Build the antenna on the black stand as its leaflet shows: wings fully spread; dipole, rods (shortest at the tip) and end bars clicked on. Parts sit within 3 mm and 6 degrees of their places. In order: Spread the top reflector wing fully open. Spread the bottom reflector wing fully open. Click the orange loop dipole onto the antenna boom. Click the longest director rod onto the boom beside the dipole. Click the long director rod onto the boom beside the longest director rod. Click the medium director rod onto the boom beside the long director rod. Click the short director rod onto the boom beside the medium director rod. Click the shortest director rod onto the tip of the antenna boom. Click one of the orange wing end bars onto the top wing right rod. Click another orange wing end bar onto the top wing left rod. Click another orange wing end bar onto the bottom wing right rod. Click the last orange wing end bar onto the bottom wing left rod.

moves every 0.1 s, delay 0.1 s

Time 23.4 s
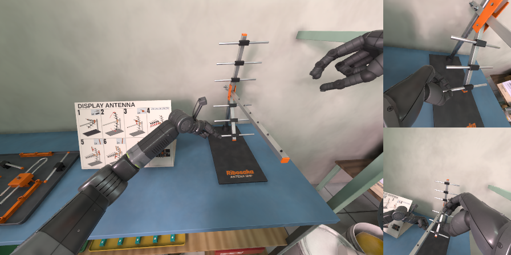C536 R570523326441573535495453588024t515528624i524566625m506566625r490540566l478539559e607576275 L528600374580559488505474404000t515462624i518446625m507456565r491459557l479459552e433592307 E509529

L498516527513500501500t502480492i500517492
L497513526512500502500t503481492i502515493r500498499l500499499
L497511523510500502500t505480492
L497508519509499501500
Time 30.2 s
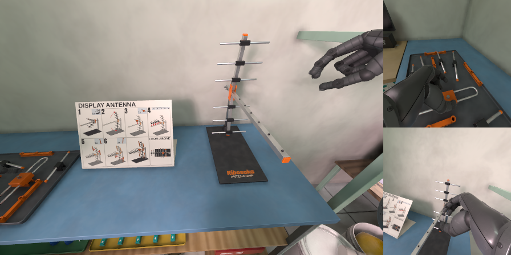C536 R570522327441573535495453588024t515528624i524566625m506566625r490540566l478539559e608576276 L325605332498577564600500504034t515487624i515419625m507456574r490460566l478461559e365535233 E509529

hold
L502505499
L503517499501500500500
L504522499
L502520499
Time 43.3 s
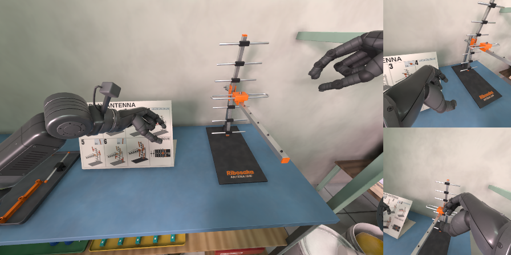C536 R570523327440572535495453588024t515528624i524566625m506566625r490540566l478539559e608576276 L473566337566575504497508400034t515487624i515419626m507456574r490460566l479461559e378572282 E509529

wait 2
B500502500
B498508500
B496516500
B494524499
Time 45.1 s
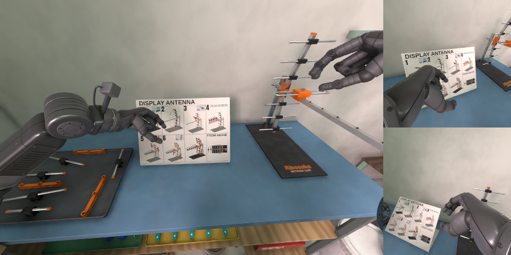C536 R570523327440572535495453588024t515528624i524566625m506566625r490540566l478539559e607576276 L473566337566575504497508400034t515487624i515419626m507456574r490460566l479461559e378572282 E509529

B486558499
B487554499
B489548499
B491541499
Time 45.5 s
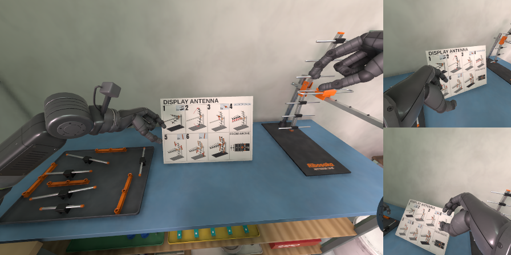C536 R570523327441572535495453588024t515528624i524566625m506566625r490540566l478539559e608576276 L473566337566575504497508400034t515487624i515419626m507456574r490460566l479461559e379572282 E509529

B492534499
B493527500
B495519500
B498510500
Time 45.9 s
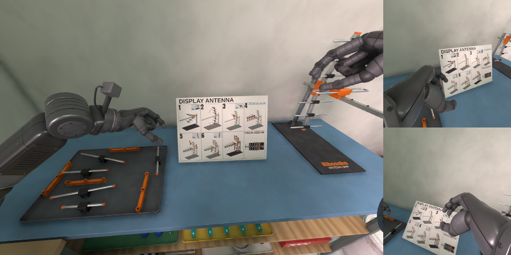C536 R570523327441572535495453588024t515528624i524566625m506566625r490540566l478539559e608576275 L474566337566575504497508400034t515487624i515419626m507456574r490460566l479461559e379572282 E509529

hold
hold
hold
hold
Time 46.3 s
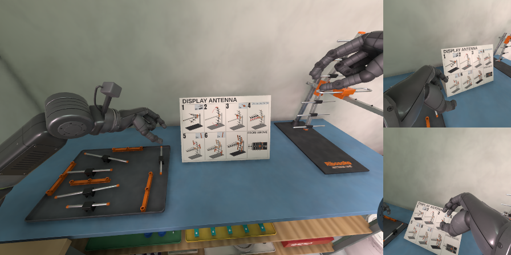C536 R570523327440572535496453588024t515528624i524566625m506566625r490540566l478539559e607576276 L474566337566575504497508400034t515487624i515419626m507456574r490460566l479461559e378572282 E509529

hold
hold
hold
hold
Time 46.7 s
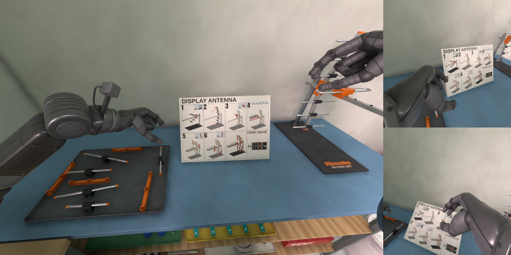C536 R570523327441572535495453588024t515528624i524566625m506566625r490540566l478539559e608576276 L473566337566575504497508400034t515487624i515419626m507456574r490460566l479461559e379572282 E509529

L487504501500501500500t500495500i500505500
L472509503499502500500t500490500i500510500
L459513504499503500500t500494499i500506499r500500499
L452516505499504500500t501479495i502520495m500500497r500499498l500500498
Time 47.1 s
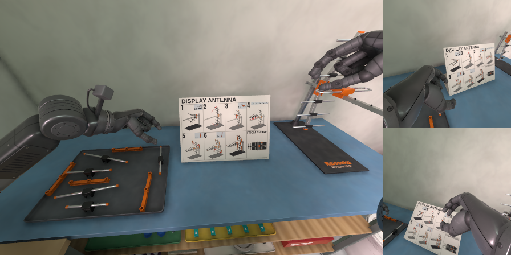C536 R569523327440572535495453588024t515528624i524566625m506566625r490540566l478539559e607576276 L467568338566575502496507400027t515483624i515424626m507456574r490460566l479461559e374571276 E509529

L449518507499504501500t500498500i500503500m499500500r499500500l501500500
L449518508498504501500t500500501l500500501
L449518510498504501500t501491498i501510498m500501500r500500499l501500500
L450517512499504501500t500502501i499498501m500500501r500500501l500500501
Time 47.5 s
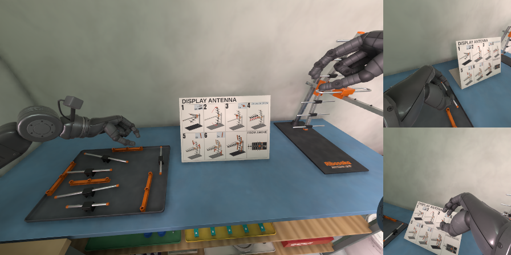C536 R570523327440572535495453588024t515528624i524566625m506566625r490540566l478539559e608576276 L446576341565576497490504401015t515474624i516432625m506456574r490460566l479461559e365563259 E509529

L451517514499504501500r500500501
L452517516499503501500r500500501
L453516519499503501500i500497500
L453516521499504501500
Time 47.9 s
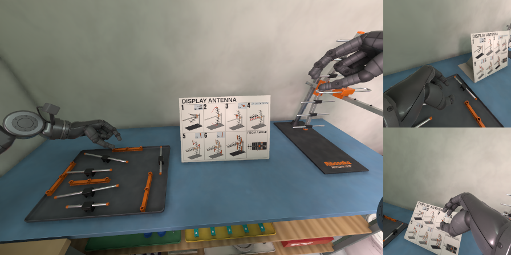C536 R570523327440572535495453588024t515528624i524566625m506566625r490540566l478539559e608576276 L424584348564576492484503401016t515475624i515431626m506456575r490460566l479461560e364560255 E509529

L454517522499504501500e510522524
L457520522499503501500
L460526521499503501500
L467533517
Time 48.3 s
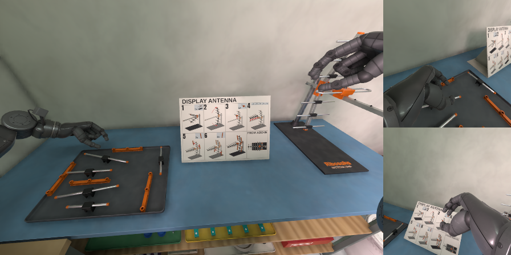C536 R570523327441572535495453588024t515528624i524566625m506566625r490540566l478539559e608576276 L401594359564576487479501402018t515476625i515430625m506456575r490460566l479461560e370572268 E509529

L481532509499501501500
L493526502
L499515499
L501504499
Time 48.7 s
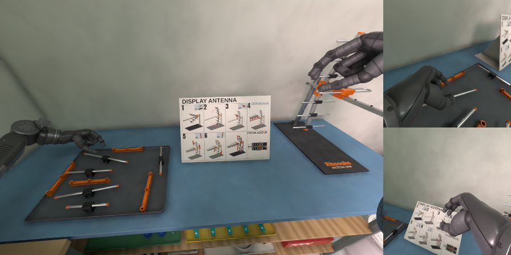C536 R570523327441572535495453588024t515528624i524566625m506566625r490540566l478539559e608576275 L394606362563576484477499403018t515476625i515430625m506456575r490460566l479461560e374576272 E509529

hold
hold
hold
hold
L501498499
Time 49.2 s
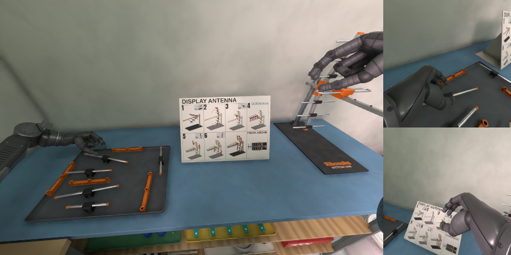C536 R570523327441572535495453588024t515528624i524566625m506566625r490540566l478539559e608576276 L394608363563576485477499403018t515476625i515430626m506456575r490460566l479461560e374577272 E509529

L502497499
hold
hold
hold
L500508499
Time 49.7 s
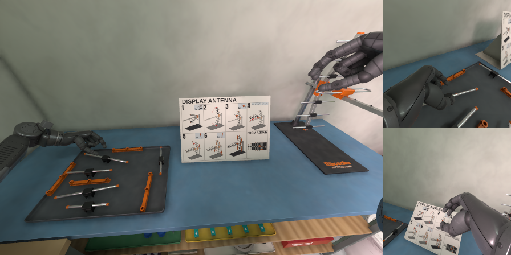C536 R570523327441572535495453588024t515528624i524566625m506566625r490540566l478539559e608576276 L394607363563576485477499403018t515476625i515430625m506456575r490460566l479461560e374577272 E509529

L500518499
L501522499501501500500
L501520500t500496500i500503500
L501516499t500494500i500505500
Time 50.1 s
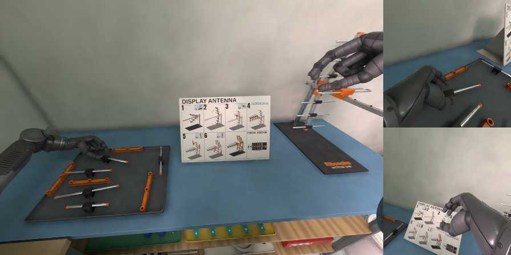C536 R570523327441572535495453588024t515528624i524566625m506566625r490540566l478539559e608576276 L394616363563576485476500403017t515476625i515431626m506456575r490460566l479461560e375581272 E509529

L501511499t500494500i500505500
L501505499t500495500i500505500
L501500499t500496499i500505499m500500499r500500499l500500499
Lt501491497i501509497m500500497r500500497l501500497
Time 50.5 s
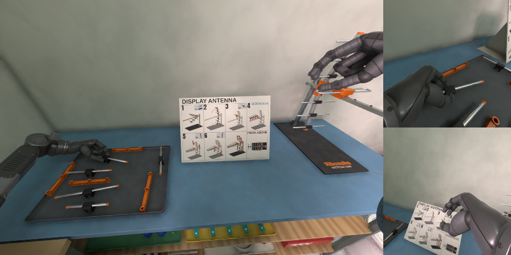C536 R570523327440572535495453588024t515528624i524566625m506566625r490540566l478539559e608576276 L394620363563576485476500403009t515470625i515436626m506456575r490460566l479461560e376582273 E509529

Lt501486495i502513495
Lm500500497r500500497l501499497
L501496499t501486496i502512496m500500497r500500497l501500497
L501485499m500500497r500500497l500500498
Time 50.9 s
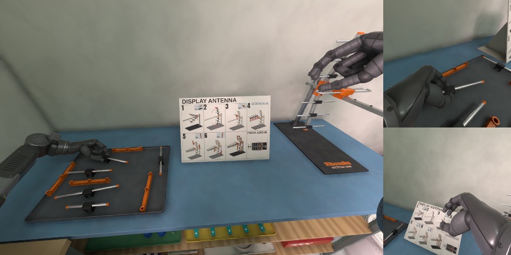C536 R570523327441572535495453588024t515528624i524566625m506566625r490540566l478539559e608576276 L394619363563576485476500403007t515469624i516437625m506456571r490460562l479460556e376582272 E509529

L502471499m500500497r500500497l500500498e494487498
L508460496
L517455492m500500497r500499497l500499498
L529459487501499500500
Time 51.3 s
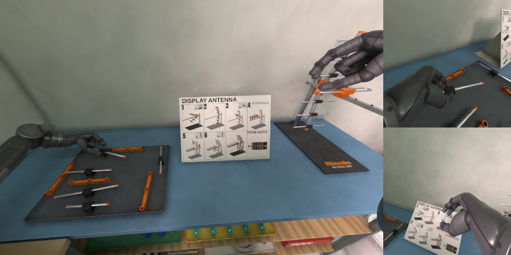C536 R570523327441572535495453588024t515528624i524566625m506566625r490540566l478539559e608576275 L396606362563576485476500403007t515469624i516437625m506456568r490460559l479460554e373577271 E509529

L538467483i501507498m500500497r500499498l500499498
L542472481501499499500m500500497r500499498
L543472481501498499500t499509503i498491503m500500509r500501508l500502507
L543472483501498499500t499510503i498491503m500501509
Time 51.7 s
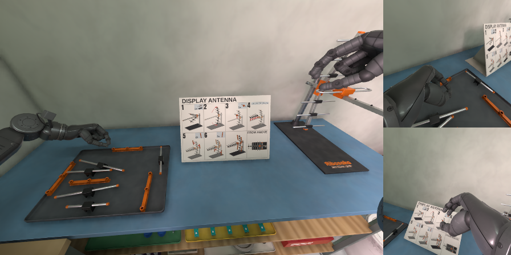C536 R570523327440572535495453588024t515528624i524566625m506566625r490540566l478539559e608576276 L412592355563577487478502402000t516459621i517447622m506456564r490459557l478459552e368570262 E509529

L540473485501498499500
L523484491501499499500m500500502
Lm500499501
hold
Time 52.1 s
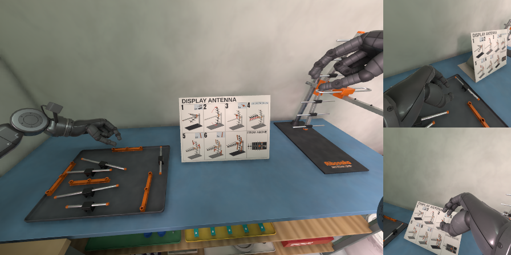C536 R570523327440572535495453588024t515528624i524566625m506566625r490540566l478539559e608576276 L425584350564576490480503402006t515468624i516438625m506457574r490460565l478461559e365565259 E509529

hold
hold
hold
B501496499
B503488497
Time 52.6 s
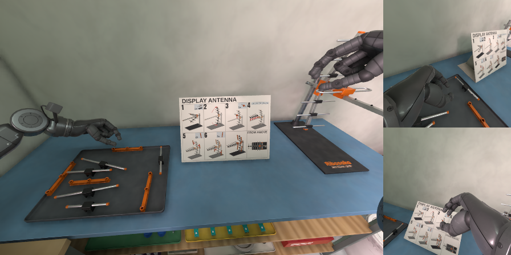C536 R570523327440572535495453588024t515528624i524566625m506566625r490540566l478539559e608576276 L425584350564576490480503402006t515468624i515438625m506456574r490460565l478461559e366565259 E509529

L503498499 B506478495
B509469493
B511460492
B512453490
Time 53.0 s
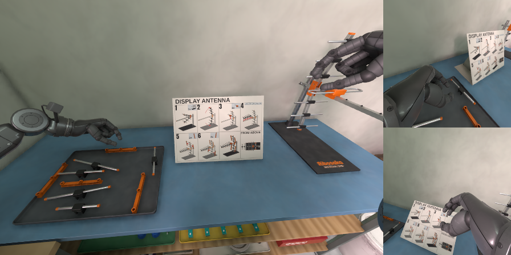C536 R570522327441572535495453588024t515528624i524566625m506566625r490540566l478539559e609576276 L426584350564576490480503402006t515468624i515438625m506456574r490460565l478461559e367565259 E509529

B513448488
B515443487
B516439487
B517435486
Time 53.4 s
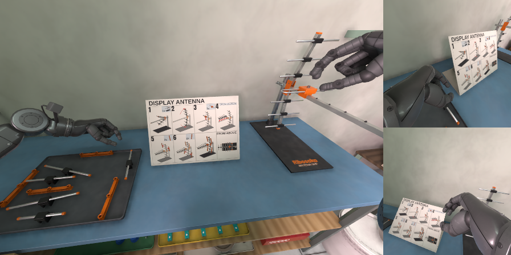C536 R570523327441572535495453588024t515528624i524566625m506566625r490540566l478539559e608576276 L426584350564576490480503402006t515468624i515438625m506456574r490460565l478461559e366565259 E509529

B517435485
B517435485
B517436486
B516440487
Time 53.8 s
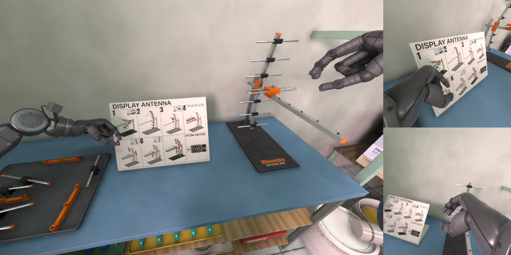C536 R570523327440572535495453588024t515528624i524566625m506566625r490540566l478539559e611576276 L425584350564576489480503402006t515468624i515438625m506456574r490460565l478461559e369565260 E509529

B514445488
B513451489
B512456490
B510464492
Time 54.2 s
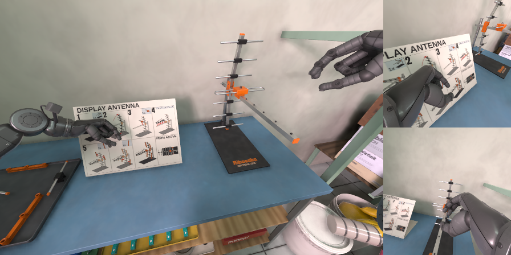C536 R569523326440572535495453588024t515528624i524566625m506566625r490540566l478539559e607576276 L425584350564576490480503402006t515468624i515438625m506456574r490460565l478461559e365565259 E509529

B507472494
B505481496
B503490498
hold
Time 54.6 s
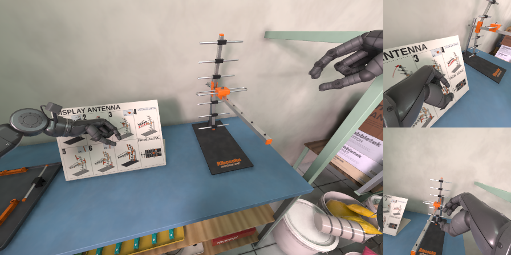C536 R569523326440572535496453588024t515528624i524566625m506566625r490540566l478539559e606576276 L425584350564576489480503402006t515468624i515438625m506456574r490460565l478461559e364565258 E509529

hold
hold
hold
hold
